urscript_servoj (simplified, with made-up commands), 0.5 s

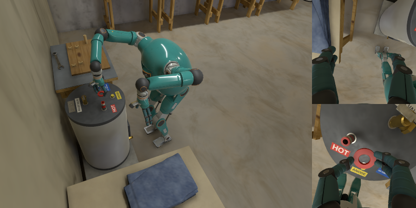R joints 137 37 -102 80 117 -75 131, 536 5 908, 0 0 -100, 39 -92 0, 46, tips 0 -32 145, 12 30 146, -12 32 146. L joints 28 127 5 99 -55 90 -72, 424 428 1029, 0 0 -100, 0 -100 0, 126, tips 0 75 145, 12 -74 147, -12 -74 147. Torso joints 379. Base. Camera 819 1160 2001, -38 -57 -73, -85 52 3
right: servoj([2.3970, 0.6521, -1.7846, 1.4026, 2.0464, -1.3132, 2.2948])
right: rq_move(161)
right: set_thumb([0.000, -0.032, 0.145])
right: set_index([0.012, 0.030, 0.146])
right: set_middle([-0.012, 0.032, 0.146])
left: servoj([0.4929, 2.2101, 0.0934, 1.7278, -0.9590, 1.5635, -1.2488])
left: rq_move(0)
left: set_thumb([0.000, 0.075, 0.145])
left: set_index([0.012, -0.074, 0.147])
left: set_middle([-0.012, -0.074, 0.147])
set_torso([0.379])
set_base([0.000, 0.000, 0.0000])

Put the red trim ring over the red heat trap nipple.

right: servoj([2.3657, 0.4565, -1.7468, 1.1413, 2.0482, -1.3649, 2.1380])
right: rq_move(191)
right: set_thumb([0.000, -0.019, 0.142])
right: set_index([0.012, 0.021, 0.144])
right: set_middle([-0.012, 0.021, 0.144])
left: servoj([0.4932, 2.2088, 0.0929, 1.7276, -0.9589, 1.5633, -1.2491])
set_base([0.000, 0.000, -0.0002])
